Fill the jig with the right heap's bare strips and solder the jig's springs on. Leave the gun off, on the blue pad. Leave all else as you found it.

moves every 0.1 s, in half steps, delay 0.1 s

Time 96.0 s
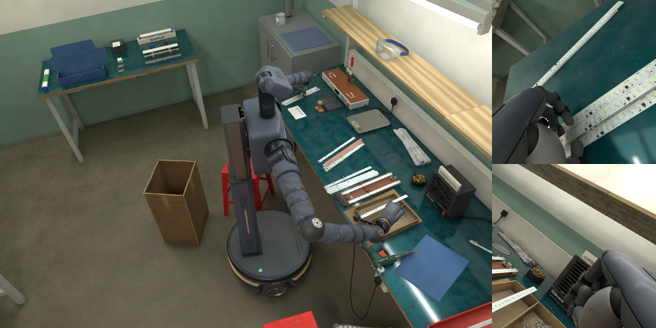C544 R630848526547571553546429553000t521544580i517548624m506543574r490541566l478539560e531795467 L551880803505600493554492416011t518472606i518434607m506456574r490460566l478461559e502810734

hold
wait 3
L498500500
hold
hold
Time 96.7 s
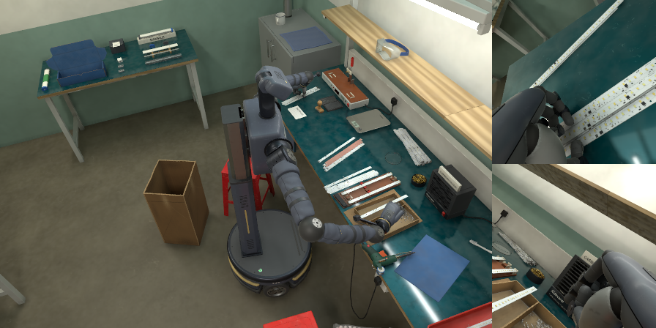C544 R630848526547571553546429553000t521544580i517548624m506543574r490541566l478539560e531795467 L551881803504600493554492416011t518472606i518434607m506456574r490460566l478461559e502810734

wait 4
L500502500
hold
hold
Li500499501
hold
hold
Lt500495500i500504500
Li500505500
L500500500
Lt500498500i501505500
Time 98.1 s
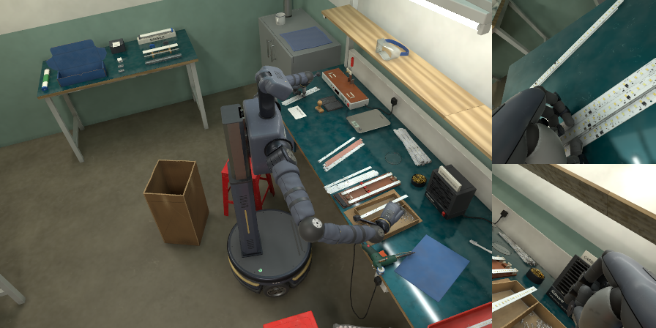C544 R630848526547571553546429553000t521544580i517548624m506543574r490541566l478539560e531795467 L551881803504600493554492416007t518468606i518437607m506456574r490460566l478461559e502810734

Li501505500
Lt500498500i501505500
Lt500501499i500501499
L500502500t500497498i500504498m500500498r500499498l501499498
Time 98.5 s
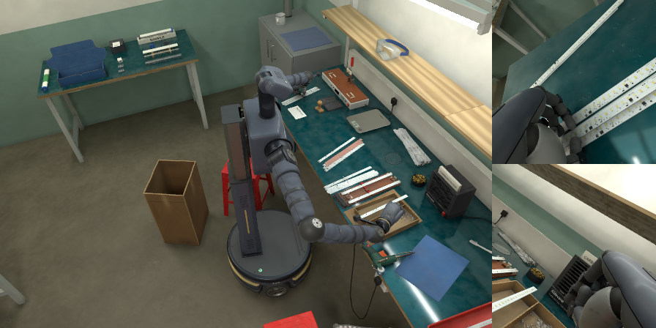C544 R630848526547571553546429553000t521544580i517548624m506543574r490541566l478539560e531795467 L551881803505600493554492416003t518467607i519441608m506456574r490460566l478461559e502810734

Lm501500497r500500497
Lm501500497r500500497l501500497
Lm500500497r500500497l500500498
Lm500500497r500500497l500500498
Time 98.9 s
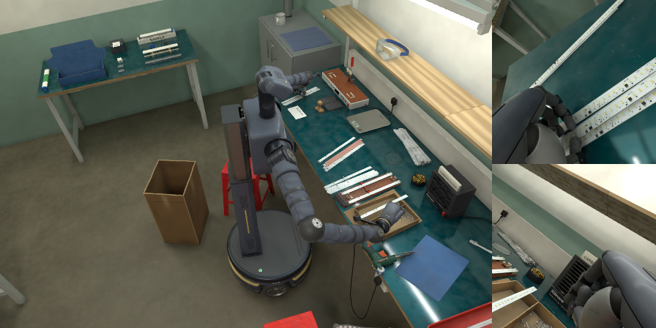C544 R630848525547571553546429553000t521544580i517548624m506543574r490541566l478539560e531795467 L551881803505600493554492416003t518467606i518441608m507456571r490460563l479460557e502810734

Lm500500497l500500498
Lm500500497r500499498l500499498
hold
L500498500
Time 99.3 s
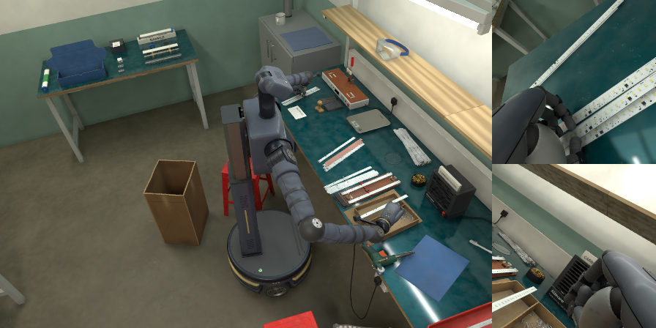C544 R630848525547571553546429553000t521544580i517548624m506543574r490541566l478539560e531795467 L551881803504600493554492416003t518467607i518441608m507456568r490460560l479460554e502810734

L500494500m500499499r499499499l500500499
L500488500
L498482500
L498476500502500500500
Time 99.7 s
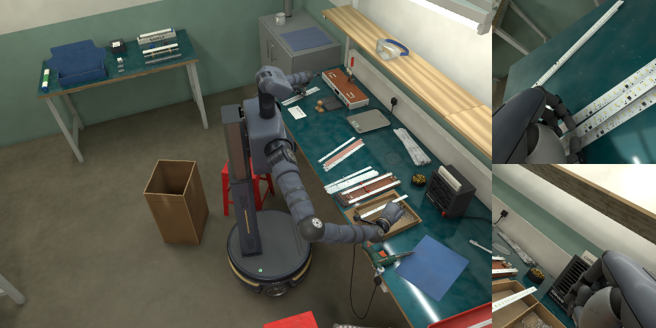C544 R630848526547571553546429553000t521544580i517548624m506543574r490541566l478539560e531795467 L551880803504600493554492416003t518467606i518441608m506456566r490458559l478460553e502810734

L500472500
L500468500
L500466500
L500474500
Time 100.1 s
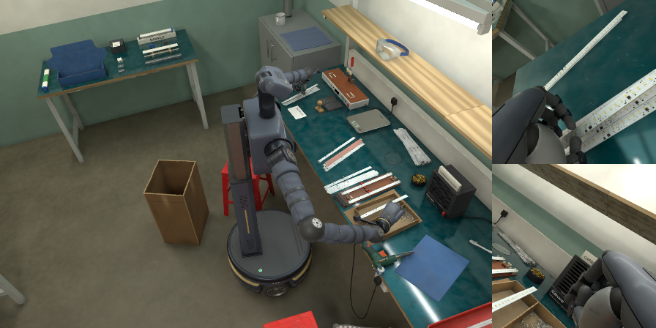C544 R630848526547571553546429553000t521544580i517548624m506543574r490541566l478539560e531795467 L551874803504600494554493416004t518467606i518441608m506455566r490458559l478460553e499807735

L500488500
hold
hold
hold
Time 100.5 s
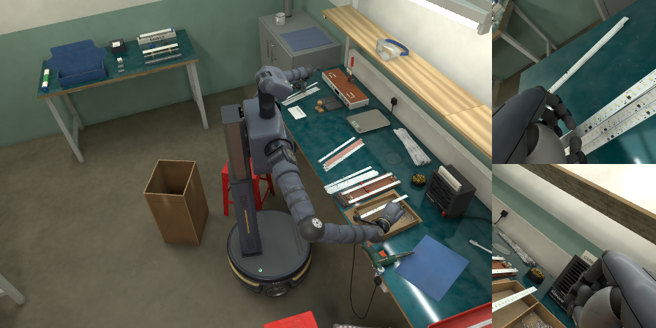C544 R630848526547571553546429553000t521544580i517548624m506543574r490541566l478539560e531795467 L551870803504600494554493416004t518467606i518441608m506455566r490458559l478460553e499805736

hold
L496470472500514498500
L494440443500528498500
L493426429502536498500
L497432421500538498500e471326504
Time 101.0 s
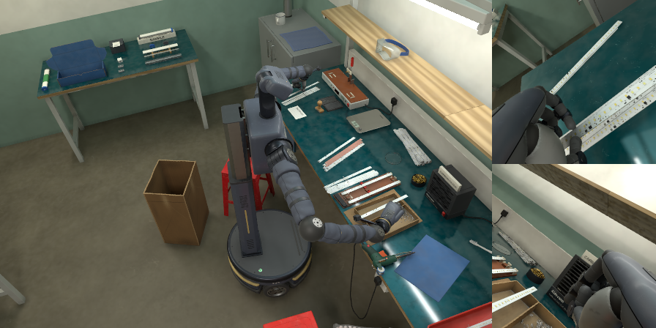C544 R630848526547571553546429553000t521544580i517548624m506543574r490541566l478539560e531795467 L550865798504600494545493411004t518467606i518441608m506455566r490458559l478460553e491795738

L502442415498538500500e486346489
L506452415498536500500e488378479
L511466412498536498500e490416479
L518478408498536498500e489446483
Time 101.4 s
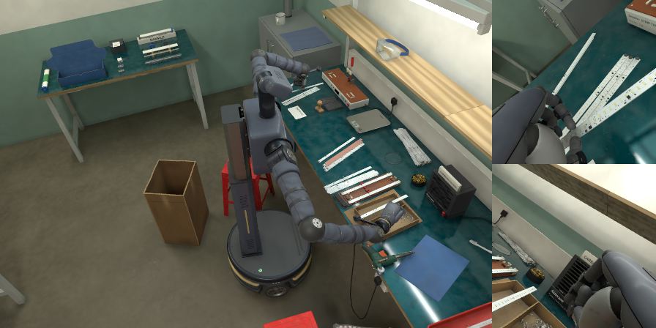C544 R630848525547571553546429553000t521544580i517548624m506543574r490541566l478539560e531795467 L551852780504600495519494402004t518467606i518441608m506455566r490458559l478460553e486763737

L527488408500536498500
L531496406500536498500
L535498407500536498500
L534498409500534498500
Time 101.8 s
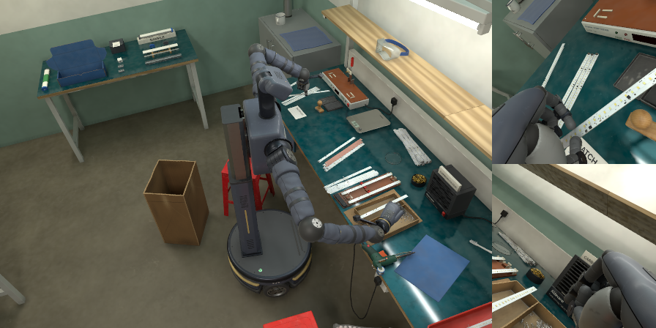C544 R630848525547571553546429553000t521544580i517548624m506543574r490541566l478539560e531795467 L556849760504600494492494400004t518467606i518441608m506455566r490458559l478460553e484755734

L532500409500534498500
L532500409500534498500
L532500409500534498500
L533500407500536498500e514542511
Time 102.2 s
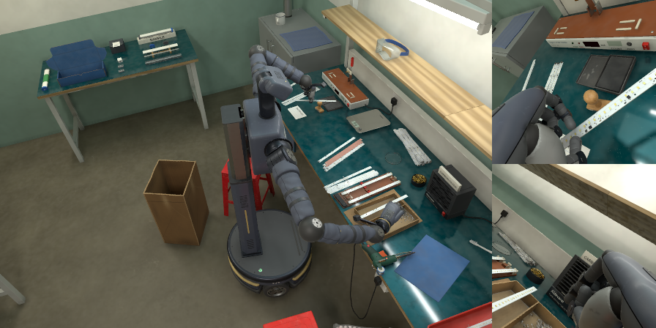C544 R630848526547571553546429553000t521544580i517548624m506543574r490541566l478539560e531795467 L564848740503600494467496406004t518467606i518441608m506455566r490458559l478460553e485759736

L533500407500536498500e513558513
L533500407500534498500e513592513
L534502409500534498500
L532502411500534498500e509672496
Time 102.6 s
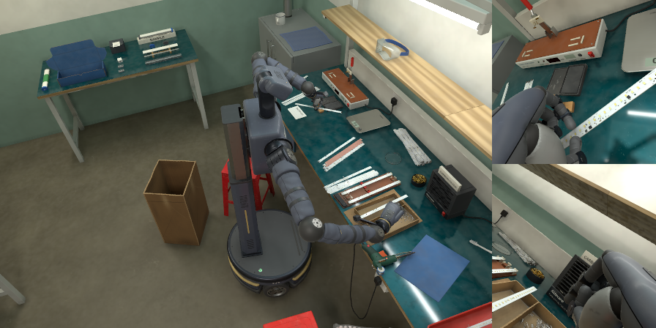C544 R630848525547571553546429553000t521544580i517548624m506543574r490541566l478539560e531795467 L571848720503600495443497418004t518467606i518441608m506455566r490458559l478460553e488773739

L532502411500534498500t499497499i501505497e525660481
L535502407500536498500
L535504405500536498500
L535506405500534498500
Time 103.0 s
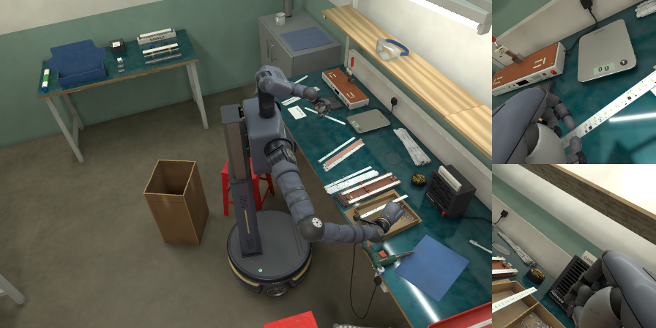C544 R630847526547571553546429553000t521544580i517548624m506543574r490541566l478539560e531795467 L578849700503600495424498435004t517467607i518441608m506455566r490458559l478460553e493806736

L532508411501534496500
L529508414501536496500
L528508418500538498500
L527508422500536498500
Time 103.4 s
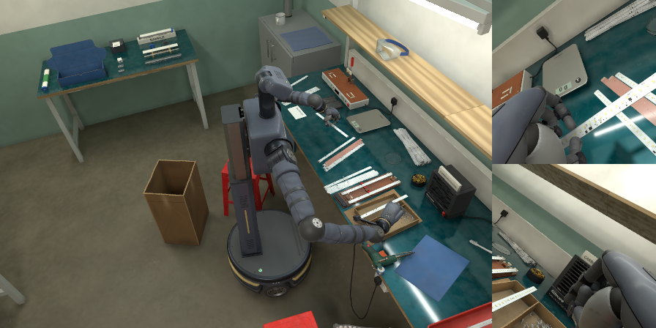C544 R630848526547571553546429553000t521544580i517548624m506543574r490541566l478539560e531795467 L585850681503600495409501458004t517467607i518441608m506455566r490458559l478460553e505822728

L527510424500536498500
L527510424500538498500
L527512424500538498500
L527512426501536496500
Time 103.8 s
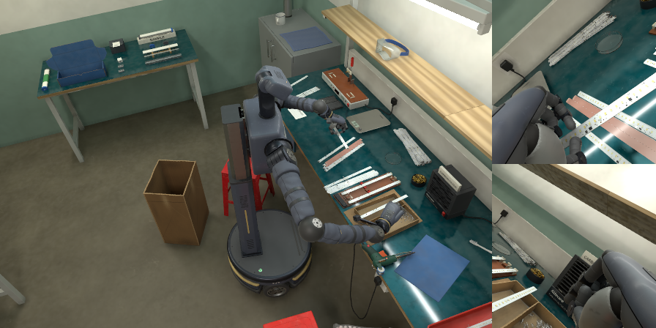C544 R630848526547571553546429553000t521544580i517548624m506543574r490541566l478539560e531795467 L592852664502600495401502485004t517467607i518441608m506455566r490458559l478460553e515829721

L527512426501536496500
L527514424500536498500
L527514424500536498500e546510467
L527514424500536498500
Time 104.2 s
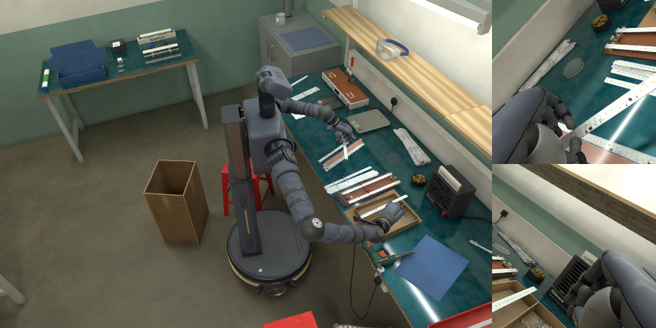C544 R630848526547571553546429553000t521544580i517548624m506543574r490541566l478539560e531795467 L598855647503600496401503512004t517467607i518441608m506455566r490458559l478460553e525834713

L527514426500538498500
L527514426501538496500
L527514426501536496500
L527514424500536498500
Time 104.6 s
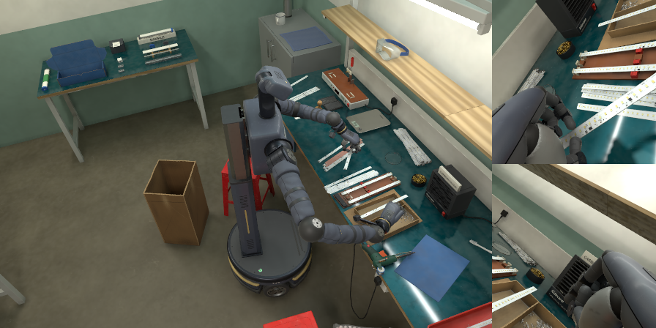C544 R630848526547571553546429553000t521544580i517548624m506543574r490541566l478539560e531795467 L604858631503600496408504540004t517467607i518441608m506455566r490458559l478460553e535835705

L527514424500536498500
L527514424500536498500
L527514426500536498500
L527514426501536496500
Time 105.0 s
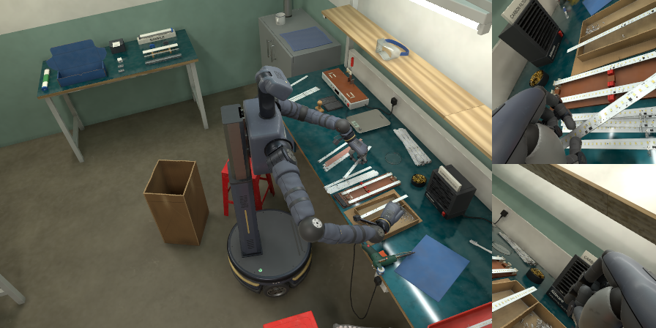C544 R630848525547571553546429553000t521544580i517548624m506543574r490541566l478539560e531795467 L610862614503600496423505563004t517467607i518441608m506455566r490458559l478460553e545835695

L527514426501538496500
L527514424500538498500
L527516426500536498500
L523518431500534498500
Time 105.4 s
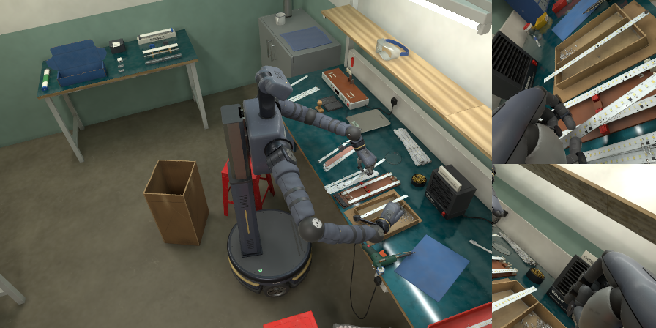C544 R630848526547571553546429553000t521544580i517548624m506543574r490541566l478539560e531795467 L616865598504600496444505582004t517467607i518441608m506455566r490458559l478460553e554832682

L517526449500526498500
L512534466498518498500
L506542483498510498500
L502540492
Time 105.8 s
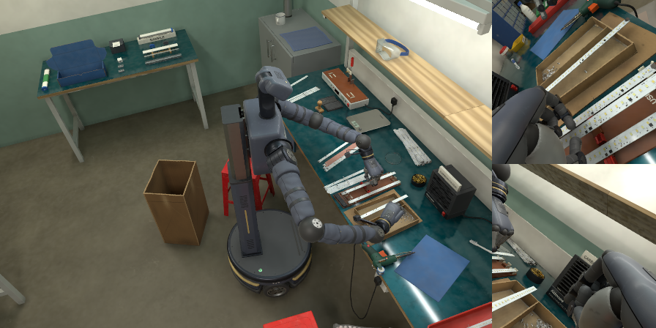C544 R630848525547571553546429553000t521544580i517548624m506543574r490541566l478539560e531795467 L620871586504600496461505592004t517467607i518441608m506455566r490458559l478460553e559830671

L500526498
hold
hold
hold
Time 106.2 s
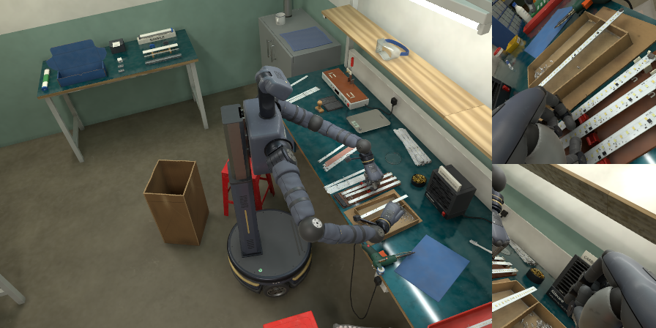C544 R630848525547571553546429553000t521544580i517548624m506543574r490541566l478539560e531795467 L620877585504600496463506593004t517467607i518441608m506455566r490458559l478460553e558832669

L500500500507496504500
L500502500513492505500
L500502498509494504500
hold
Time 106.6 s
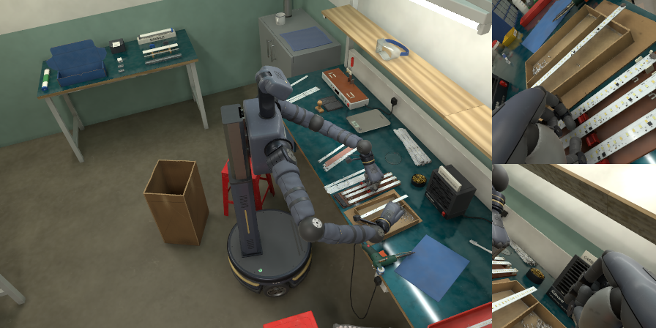C544 R630848525547571553546429553000t521544580i517548624m506543574r490541566l478539560e531795467 L620877585502600502460499591004t517467607i518441608m506455566r490458559l478460553e559831667

hold
hold
L500500500
L500504500
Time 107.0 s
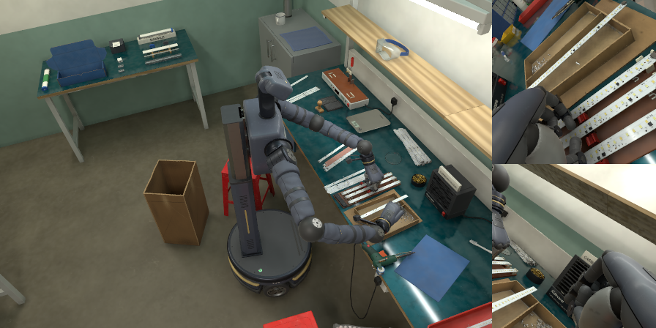C544 R630848526547571553546429553000t521544580i517548624m506543574r490541566l478539560e531795467 L620877585501600502459499591004t517467607i518441608m506455566r490458559l478460553e560831666

L500506500
L498506500
hold
hold
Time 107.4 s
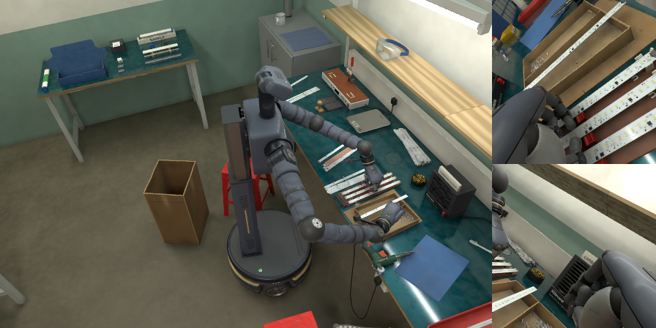C544 R630848526547571553546429553000t521544580i517548624m506543574r490541566l478539560e531795467 L620878585501600502459499591004t517467607i518441608m506455566r490458559l478460553e559831666

L500500500
hold
Lt500497498i501503498
Lt500499500i500501500
Lt500501500i500499500
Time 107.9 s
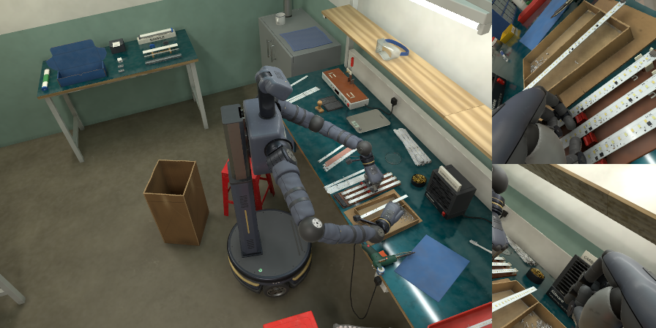C544 R630848525547571553546429553000t521544580i517548624m506543574r490541566l478539560e531795467 L620878585502600502459499591004t517467607i518441608m506455566r490458559l478460553e559831666

Lt500503500i499498500
Li500497500
Lt500501500i500498500
hold
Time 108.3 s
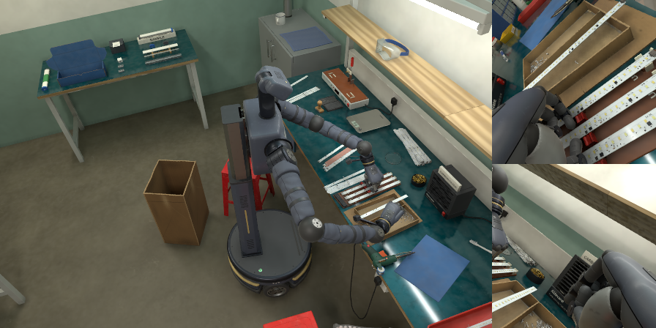C544 R630848525547571553546429553000t521544580i517548624m506543574r490541566l478539560e531795467 L620878585502600502459499591007t517470607i518439608m506455566r490458559l478460553e559831666

Li500499500
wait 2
L496474509498496498500i499499500
L491450523495490493500
L479446549489476483500m500501503r500500502l500500502
L466458570485462476500m500501505l500500503
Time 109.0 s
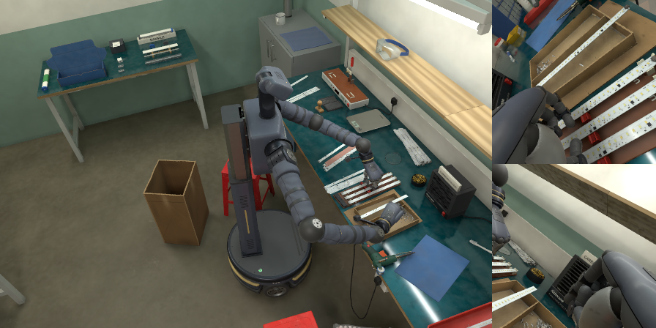C544 R630848525547571553546429553000t521544580i517548624m506543574r490541566l478539560e531795467 L620873587504600500456501590008t517469607i518438608m506455566r490458559l478460553e559831670

L462464582479456473500m500500506l500500503
L462464582477456472500m500500505r500500502l500500503
L462466582478454471500m500500502
L462466582480454471500m500500502r500500502
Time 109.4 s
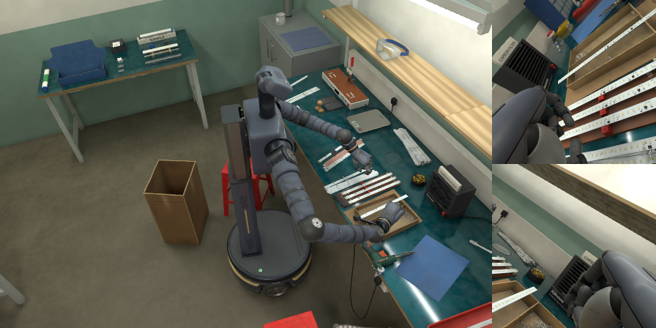C544 R630848526547571553546429553000t521544580i517548624m506543574r490541566l478539560e531796467 L613864603525596491434524571008t517469607i518437608m507456572r490458561l478460557e542840690

L460466581480454471500r500500502l501500501
L460466581480454471500r500500502
L462468582480454471500r500500502
L463468582480454471500l500501501e375530493
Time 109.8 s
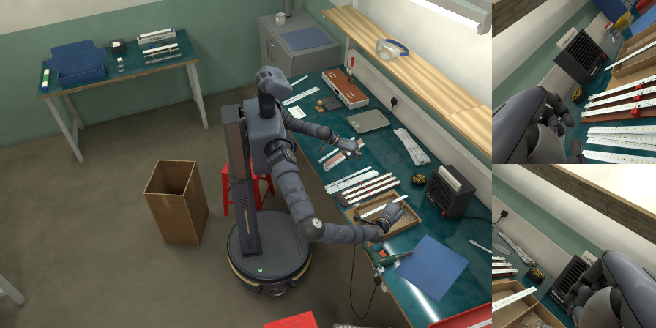C544 R630848526547571553546429553000t521544580i517548624m506543574r490541566l478539560e531796467 L605856620548587489423548541008t517469607i518437608m507456574r490458564l478460558e517850697

L462470582480454469500r500501501e376526479
L465472574482456471500e383524464
L478484546489472483500r500501501
L492496517l501500500
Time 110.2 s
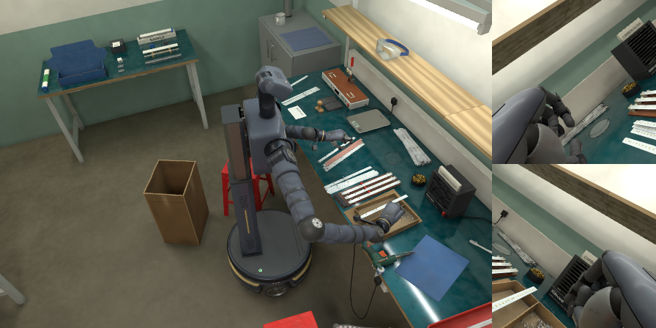C544 R630848526547571553546429553000t521544580i517548624m506543574r490541566l478539560e531796467 L598848637569573496428569507008t517469607i518437608m507456574r490459565l478461559e491856694

hold
hold
hold
hold
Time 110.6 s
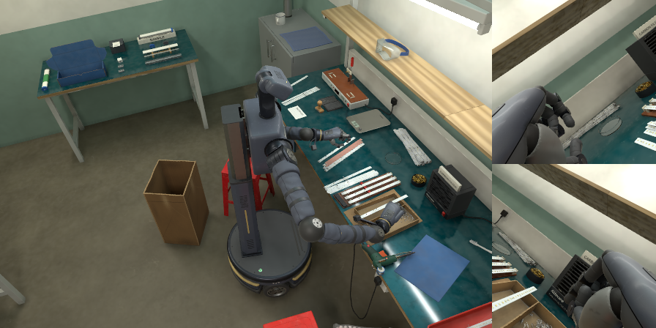C544 R630848526547571553546429553000t521544580i517548624m506543574r490541566l478539560e531795467 L597847639570571498429570502008t517469607i518437608m507456574r490460566l479461559e488856692

Rt500501502i500503501
Rt499499516i498517504
Rt497482537i497538504
Rt495454540i498547500l501500500
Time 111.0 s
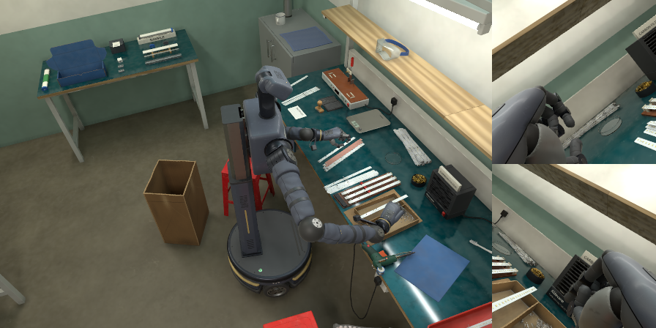C544 R630848526547571553546429553000t521545585i517553626m506543574r490541566l478539560e531795467 L597848639570571498429570503008t517469607i518437608m507456574r490460566l479461559e488856692

Rt496449525
hold
Rt499483498i501511497
Ri500508497
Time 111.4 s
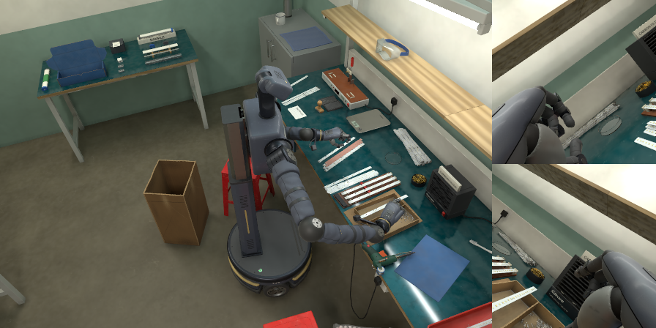C544 R630848526547571553546429553061t516494625i515597626m506543574r490541566l478539560e531795467 L597848639570571498429570503008t517469607i518437608m507456574r490460566l479461559e488856692

Ri500506498
hold
hold
R506498501498502498500
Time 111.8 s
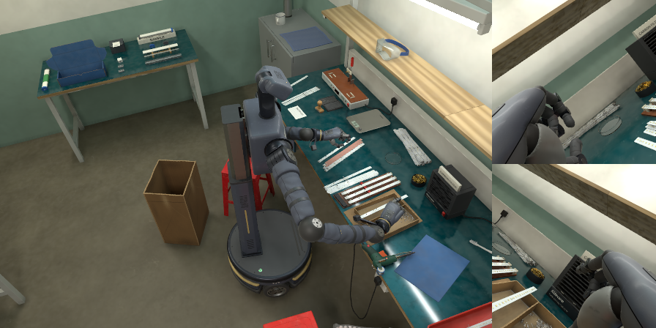C544 R630848526547571553546429553070t515488623i515603624m506543574r490541566l478539560e531795467 L597848639570571498429570503008t517469607i518437608m507456574r490460566l479461559e488856692

R518496504499508496500
R527496506497512495500
R536496506495516495500
R543494508493520494500
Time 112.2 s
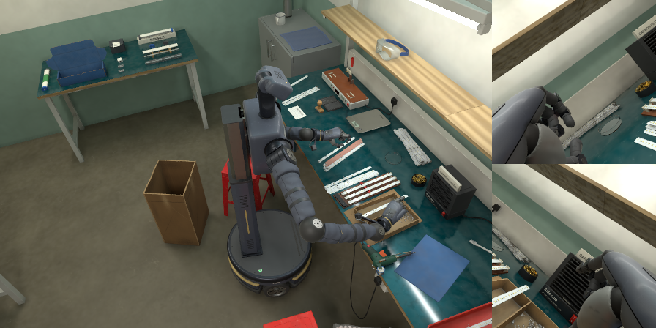C544 R635847526552570549548429552071t515488623i515604624m506543574r490541566l478539560e532797467 L597848639570571498429570503008t517469607i518437608m507456574r490460566l479461559e488856692

R545498510489524495500e517512508
R544504514486524499500e519510508
R539510519482522506500e522516511
R529518525481518512500e520520513
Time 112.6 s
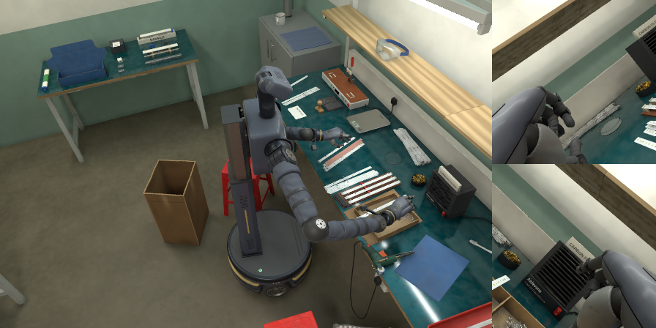C544 R644848528560573533555433549071t515488623i515604624m506543574r490541566l478539560e536800469 L597848639570571498429570503008t517469607i518437608m507456574r490460566l479461559e488856692

R517524533478510518500
R501530543474502525500e525524518
R484532556471492528500e525524518
R461532565470478532500e527518518
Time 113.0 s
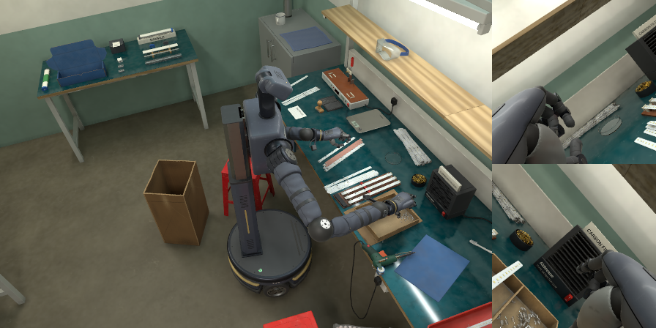C544 R646854536549586516567451556071t515488623i515604624m506543574r490541566l478539560e541804473 L597848639570571498429570503008t517469607i518437608m507456574r490460566l479461559e488856692

R446524570470466532500e529514519
R431516573473454531500e530512521
R421508573473446529500e530510521
R414498567476438525500e530508521
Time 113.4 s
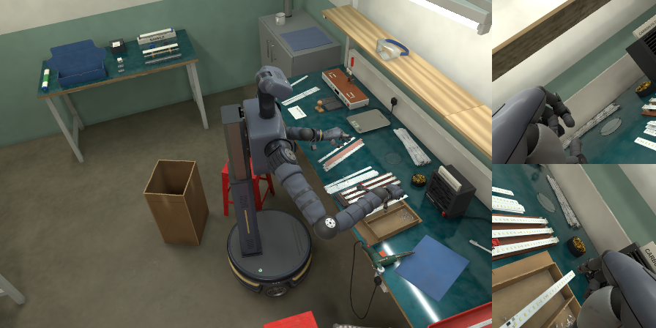C544 R632859551525597506555481581071t515488623i515604624m506543574r490541566l478539560e547808477 L597847639570571498429570503008t517469607i518437608m507456574r490460566l479461559e488856692

R409490558481434522500e528506521
R410484546485432519500e525504518
R414478536488434516500e525502518
R422476528491438512500
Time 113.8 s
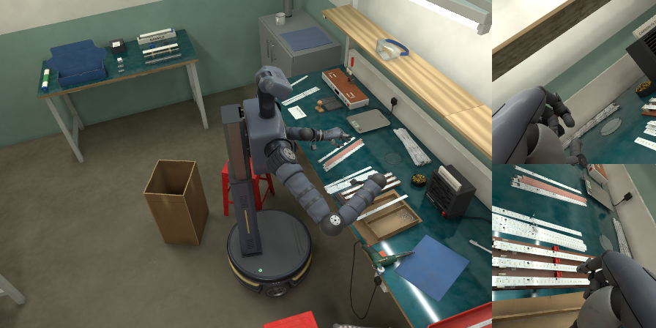C544 R612857562508600501511498599071t515488623i515604624m506543574r490541566l478539560e553809481 L597848639570571498429570503008t517469607i518437608m507456574r490460566l479461559e488856692

R432474520496444509500
R444478512498452510500
R456480507498460508500
R469486503501470504500
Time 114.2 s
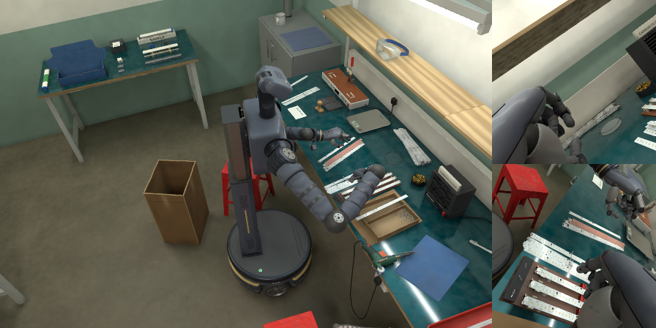C544 R598851566502600500471501596071t515488623i515604624m506543574r490541566l478539560e557809484 L597848639570571498429570503008t517469607i518437608m507456574r490460566l479461559e488856692

R481492502502482502500
R492496500
hold
hold
